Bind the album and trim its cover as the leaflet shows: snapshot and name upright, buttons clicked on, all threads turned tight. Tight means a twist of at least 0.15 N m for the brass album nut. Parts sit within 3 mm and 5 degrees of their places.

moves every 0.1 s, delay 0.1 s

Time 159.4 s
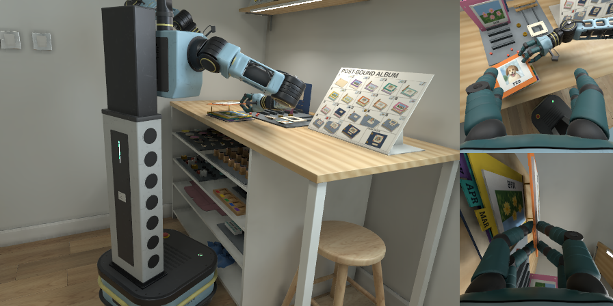C517 R524553641440517578493401515000t519493631i519507630m481506630r481495630e553524524 L490506621568573509514500401112t518566631i519434631m481434631r481566631e393451662

R501512501497501499500
R500514500495500497500
R499514500491500494500
R498511501486500490500
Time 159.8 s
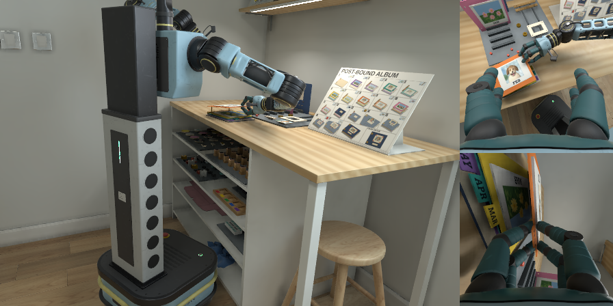C517 R525557641441521578492402520000t519493631i519507630m481506630r481495630e553524525 L490506621568573509514500401112t518566631i519434631m481434631r481566631e393451662

R498507501483500488500
R498504501481500486500
R499502500481500486500i500465472m500466475r500538468e511466516
R500501500483501487500
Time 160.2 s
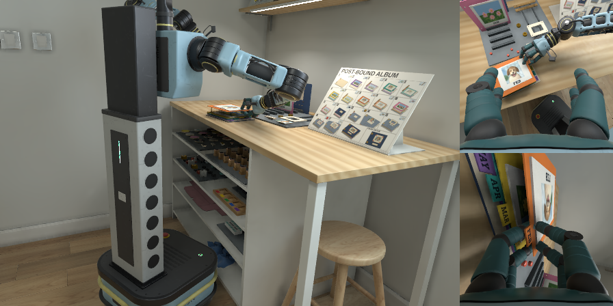C517 R525560641444539573482408535000t519492631i519506629m481505629r481494631e556518527 L490506621568573510514500401112t518566631i519434631m481434631r481566631e393451662

R500501500485501489500i500466474m500468477r500539467
hold
R500500500494500495500
hold
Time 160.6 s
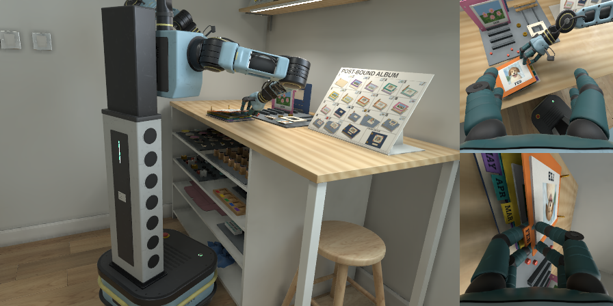C517 R525561641450556566472418549000t519491631i519506628m481505629r481493631e558510531 L490506621568573510514500401112t518566631i519434631m481434631r481566631e393451662

Rt499530479i500466475r500539465
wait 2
Rt500524486i500473483m500475484r500532476
Rt500509496i500490496m500491496r500512494
Rt500499500i500501500m500501500r500499500
Rt500497500i500503500m500503500r500497500
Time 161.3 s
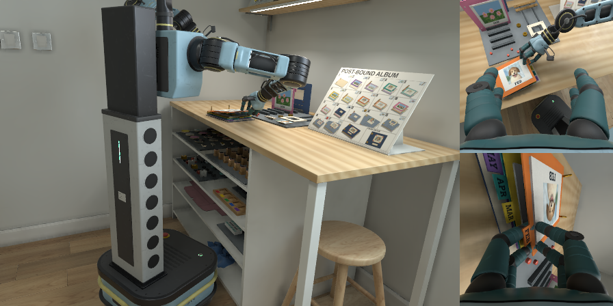C517 R525561641451558565471419551000t518490632i519506628m481506629r481492632e559509532 L490506621568573509514500401112t518566631i519434631m481434631r481566631e393451662

R499499500t500496499i500505500m500505500r500496499
Rt500488499i500516502m500515501r500486499
Rt500488499i500518502m500516501r500486499
Rt500493500i500510502m500510501r500491500
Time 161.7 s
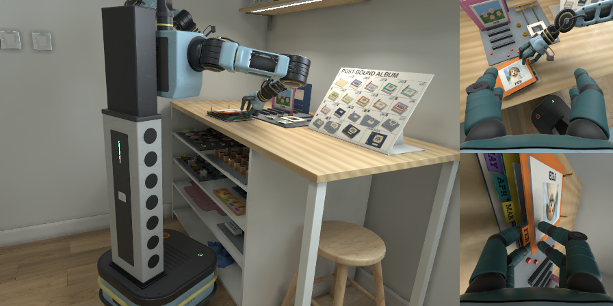C517 R525561641452559565471419551012t518484631i519512629m481512630r481487631e559509532 L490506621568573509514500401112t518566631i519434631m481434631r481566631e393451662

Rt500498500i500502501r500497500
Ri500499501
Rt500501500i500497500m500497500r500503499
Rt500505499i500493498m500492498r500508498
R500500498t500505499i500492498m500491498r500509498
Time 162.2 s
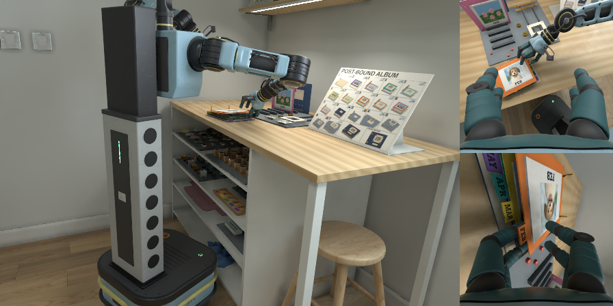C517 R525561641452559565470419551026t518479631i519521631m481521630r481480631e559508532 L490506621568573509514500401112t518566631i519434631m481434631r481566631e393451662

R505498491t500503499i500495499m500495499r500504499
R511495483t500496501i500505502m500506502r500494502
R516489475498500499500
R518483473496500498500i500506501
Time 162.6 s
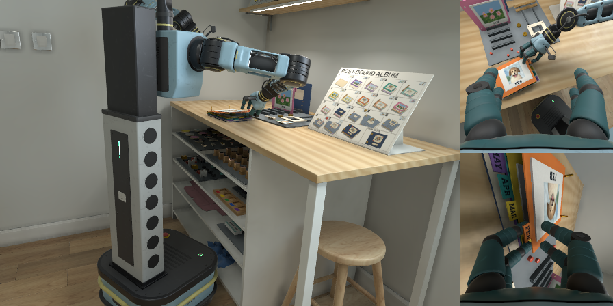C517 R527561638452559565470420552020t518481630i519518630m481517630r481483630e558508528 L490506621568573509514500401112t518566631i519434631m481434631r481566631e393451662

R514472478492499494500
R508464487488498490500i500501500
R503464494486496486500r500499500
R501470498486494484500
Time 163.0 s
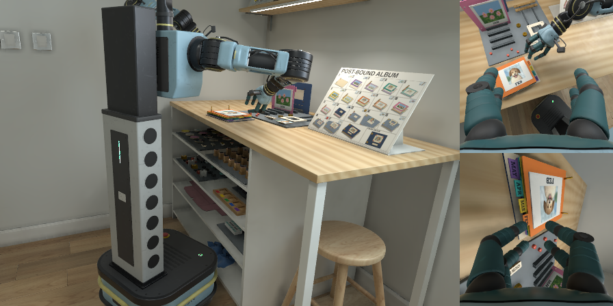C517 R532554632454566560466425557027t518479631i519521631m481521631r481479631e558504524 L490506621568573509514500401112t518566631i519434631m481434631r481566631e393451662

R500480500489492483500
R500489500492491484500
R500494500494491486500
R499497500496492489500
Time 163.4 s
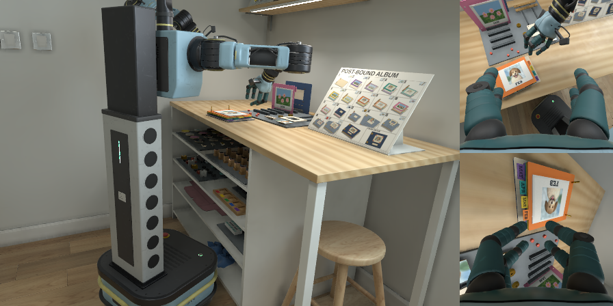C517 R532547631463580547450440562027t518479631i519522631m481521631r481479631e559498529 L490506621568573509514500401112t518566631i519434631m481434631r481566631e393451662

hold
R499499500499497496500
hold
hold
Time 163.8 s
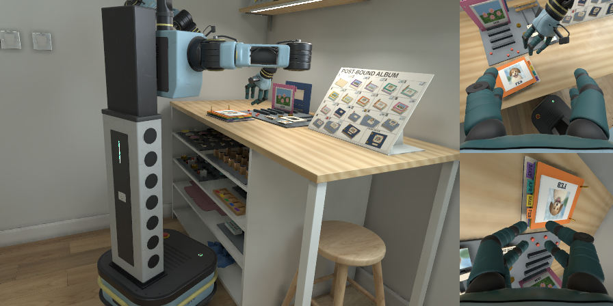C517 R532546631467585542440447560027t518479631i519522631m481521631r481479631e559497532 L490506621568573509514500401112t518566631i519434631m481434631r481566631e393451662

hold
B502503505
B506513518
B512526535
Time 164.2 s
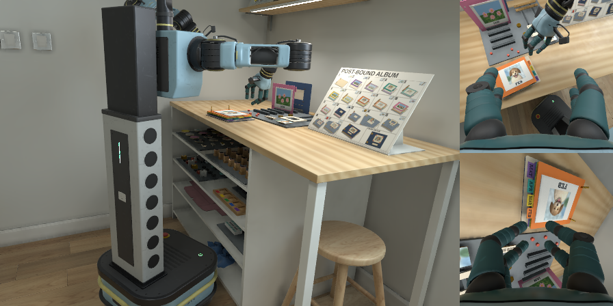C517 R532546633467585542439447559027t518479631i519522631m481521631r481479631e559497538 L489506622567573511515500401112t518566631i519434631m481434631r481566631e389451663

B517537550
R495500505 B520543559
B520544559
B518538552
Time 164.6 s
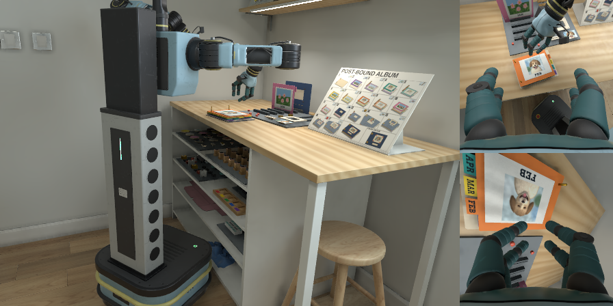C517 R510547665461585535430448549027t518479631i519522631m481521631r481479631e552497576 L469506648565573520530499405112t518566631i519434631m481434631r481566631e364452671

B513528539
B507515521
hold
hold
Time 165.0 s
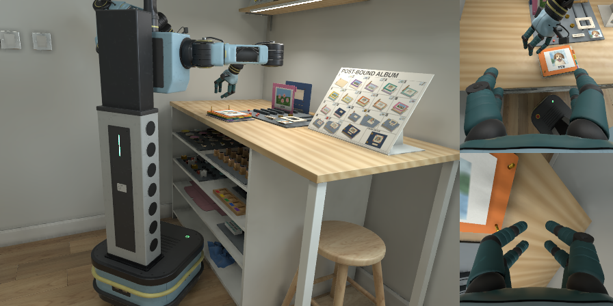C517 R494546681458585531426448542027t518479631i519522631m481521631r481479631e547497592 L455506661563573526539499408112t518566631i519434631m481434631r481566631e352451673

hold
hold
hold
hold
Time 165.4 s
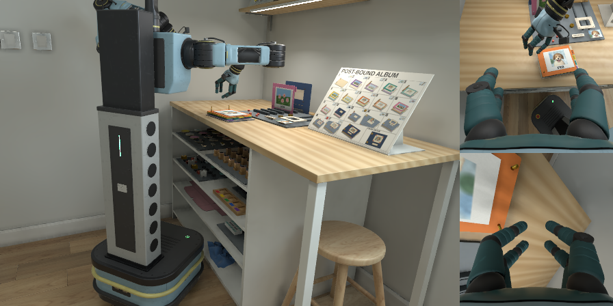C517 R495546680458585532426448542027t518479631i519522631m481521631r481479631e547497592 L457506660563573527539500408112t518566631i519434631m481434631r481566631e352451673

hold
hold
hold
hold
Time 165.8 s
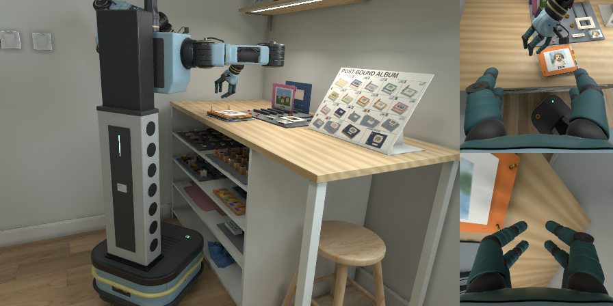C517 R495546680458585532426448542027t518479631i519522631m481521631r481479631e547497592 L456506660563573527539500408112t518566631i519434631m481434631r481566631e352451673

R500498499
R508491498500497496500
R519482496500494492500
R533471495499491488500
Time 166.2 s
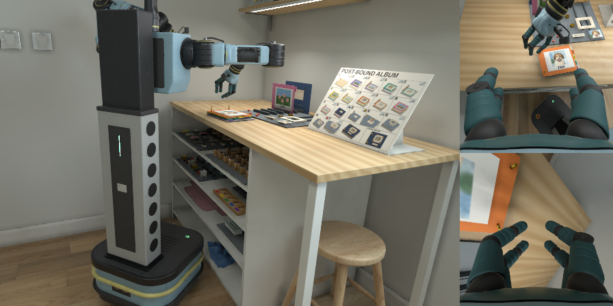C517 R497545680459586531424449541027t518479631i519522631m481521631r481479631e547496591 L456506660563573527539500408112t518566631i519434631m481434631r481566631e352451673

R544464493499488484500
R553463491499487481500
R559467490499485480500
R563475489498485479500
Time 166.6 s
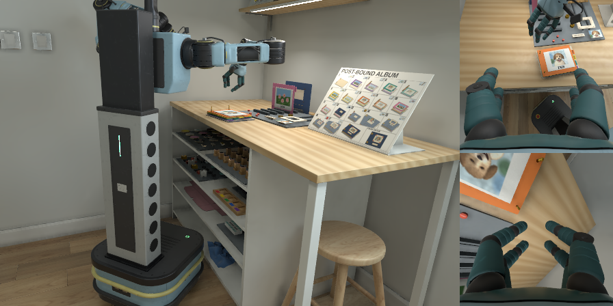C517 R511535678471592526412463531027t518479631i519522631m481521631r481479631e547492589 L456506660563573527539500408112t518566631i519434631m481434631r481566631e352451673

R567484489498485479500
R569491488498485479500
R570495488498485479500
R571497488498486479500e500495492
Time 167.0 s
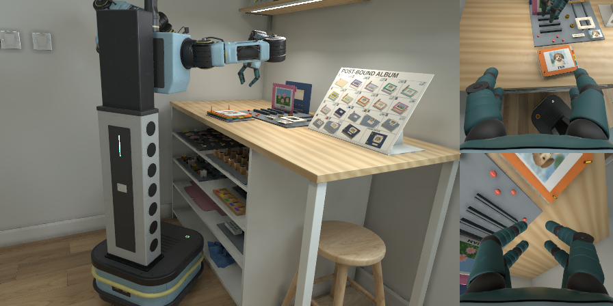C517 R533530674487597521403484516027t518479631i519522631m481521631r481479631e547490587 L456506660563573527539500408112t518566631i519434631m481434631r481566631e352451673

R571498488498486479500
R571499487498486479500
R571499487499485479500
R572499487499485479500
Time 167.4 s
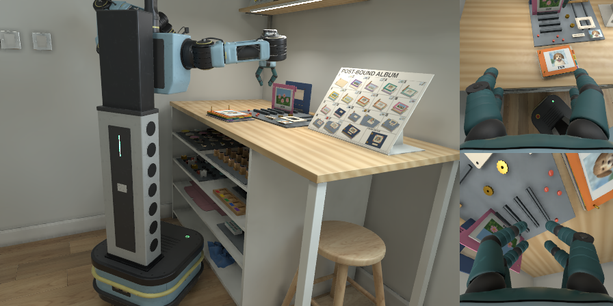C517 R553530671503598519400503502027t518479631i519522631m481521631r481479631e547490585 L456506660563573527539500408112t518566631i519434631m481434631r481566631e352452673

R572499487499485478500
R572500488499486478500
R571501487499486478500
R571504487499486479500
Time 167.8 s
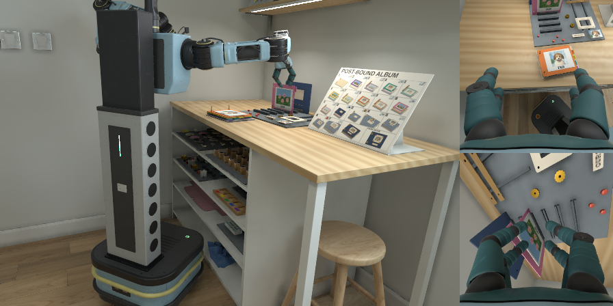C517 R577530667521596520404524485027t518479631i519522631m481521631r481479631e548491583 L457506660563573527539500408112t518566631i519434631m481434631r481566631e352452673

R570508487499486479500
R568517487499487481500e501506496
R565526488499488482500e501506499
R561536489499490484500
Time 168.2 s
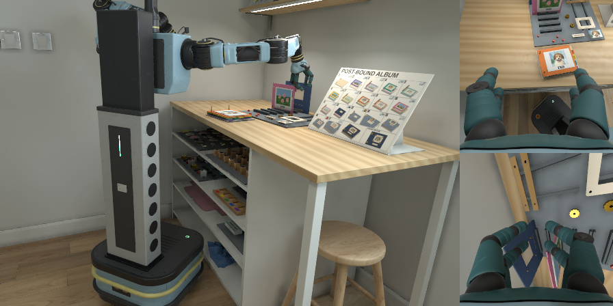C517 R599532664537590523415543471027t518479631i519522631m481521631r481479631e548492581 L457506660563573527539500408112t518566631i519434631m481434631r481566631e352452673

R555543490499492487500
R549547493500494489500
R542547497500495491500
R533542501
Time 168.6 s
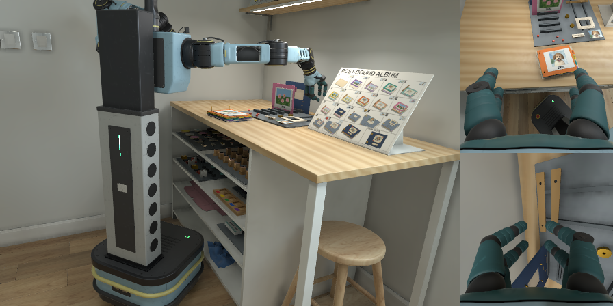C517 R620547661547584527425554461027t518479631i519522631m481521631r481479631e548497585 L457506660563573527539500408112t518566631i519434631m481434631r481566631e352451673

R524534504
R513522503
R506511502
hold
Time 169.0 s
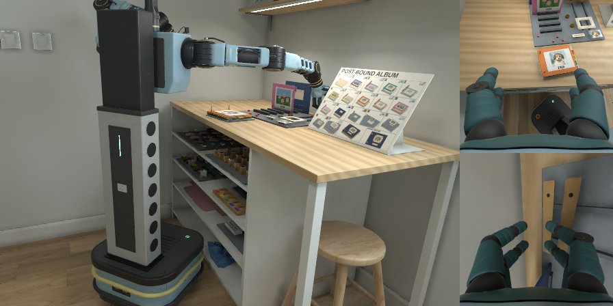C517 R628557662549582528428557460027t518479631i519522631m481521631r481479631e547501592 L457506660563573527539500408112t518566631i519434631m481434631r481566631e352451673

hold
hold
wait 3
R498498499
R497498500
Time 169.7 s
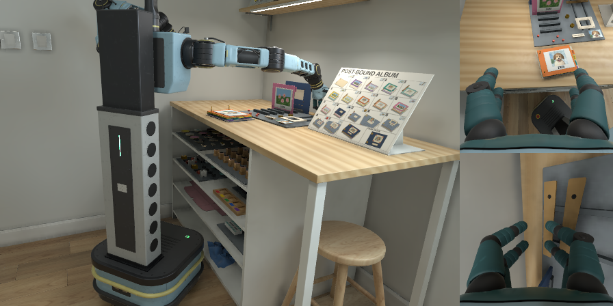C517 R628558662550582528429557460027t518479631i519522631m481521631r481479631e547501593 L457506660563573527539500408112t518566631i519434631m481434631r481566631e352451673

hold
hold
hold
R498504498
R497509496
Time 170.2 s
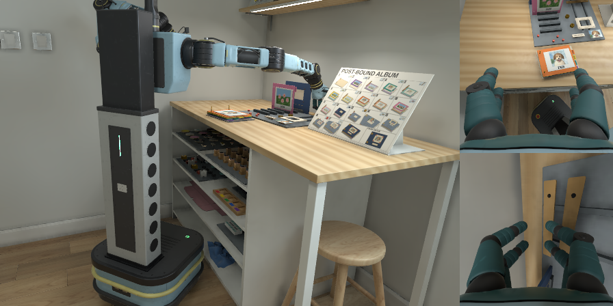C517 R628558662550582528428557460027t518479631i519522631m481521631r481479631e547501593 L457506660563573527539500408112t518566631i519434631m481434631r481566631e352451673

R497513496
R497513496
R491509494498500504500
R483505490496500508500
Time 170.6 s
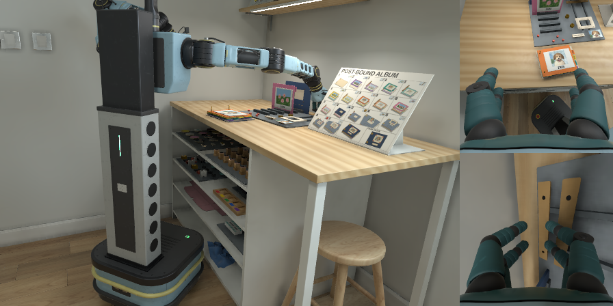C517 R628562661550582528428557460027t518479631i519522631m481521631r481479631e547502592 L457506660563573527539500408112t518566631i519434631m481434631r481566631e352451673

R472502484493500513500
R464502480490499517500
R459502477489499519500i500503501
R458502476489500520500
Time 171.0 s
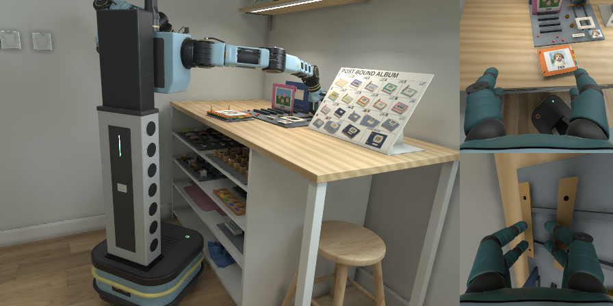C517 R621563657540589523423546457025t518479631i519520631m481521631r481479631e547501588 L456506660563573527539500408112t518566631i519434631m481434631r481566631e352451674

R463501479490500518500i500501500
R471499483492500515500
R479493489493500511500
R484487491494500509500
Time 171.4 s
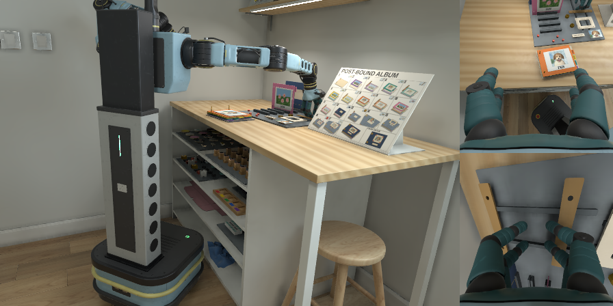C517 R609564650522597513416526453027t518479631i519522631m481521631r481479631e548500584 L457506660563573527539500408112t518566631i519434631m481434631r481566631e352451674

R482487491493500511500
R479491488492500514500
R479495488492500514500
R481497490494500512500
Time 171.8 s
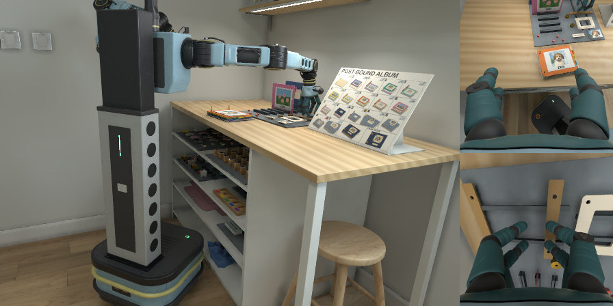C517 R602561647509600505413510451027t518479631i519522631m481521631r481479631e548499586 L456506660563573527539500408112t518566631i519434631m481434631r481566631e352451673

R487498493496500508500
hold
R496499498
hold
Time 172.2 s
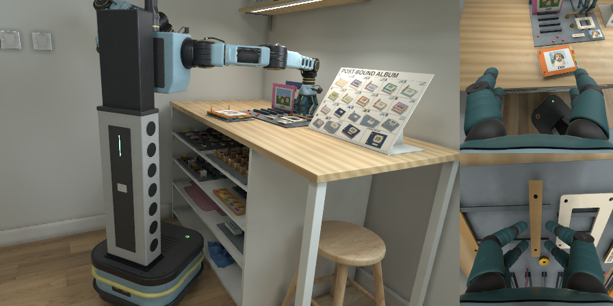C517 R598561645500600501413501451027t518479631i519522631m481521631r481479631e548499586 L457506660563573527539500408112t518566631i519434631m481434631r481566631e352451674

hold
hold
R501505500
R502512500500501499500
R502516500
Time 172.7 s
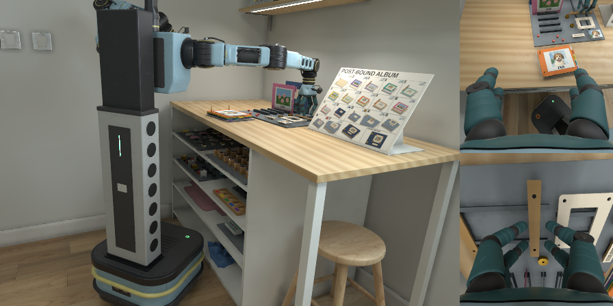C517 R598562644500600500413500451027t518479631i519522631m481521631r481479631e548499588 L456506660563573527539500408112t518566631i519434631m481434631r481566631e352451673

R501515500
R500510499
R499505499
hold
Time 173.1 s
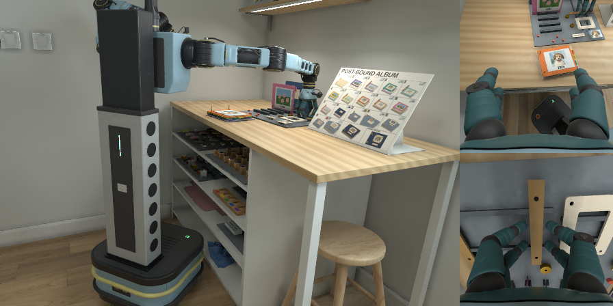C517 R599567645500600500412500452027t518479631i519522631m481521631r481479631e547501588 L457506660563573527539500408112t518566631i519434631m481434631r481566631e352451673

hold
hold
hold
hold
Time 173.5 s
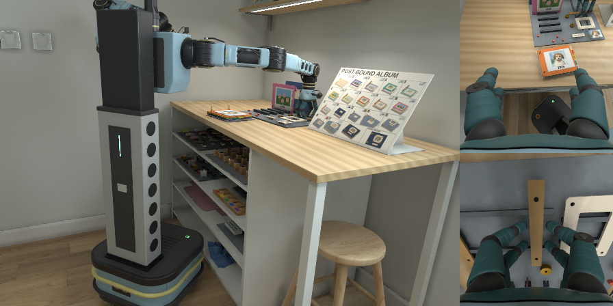C517 R599567645500600500412500452027t518479631i519522631m481521631r481478631e547501588 L456506660563573527539500408112t518566631i519434631m481434631r481566631e352451674

Rm500501500
Rr500500499
hold
hold
